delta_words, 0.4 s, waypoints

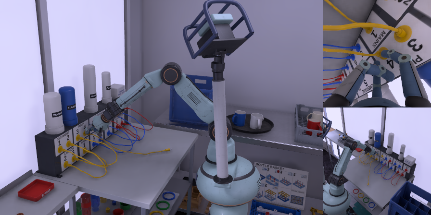R -382 739 1682, -62 70 36, -69 -70 18, 29, tips 0 29 102, 17 10 146, -17 9 146. Base. Camera 889, 1 33 94, 100 -2 0

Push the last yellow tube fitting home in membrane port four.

R right 70 up 23 away 4 tipnear 2 cw 21 tipright 1 close 1t500500500i500500500m500500500 B500500500
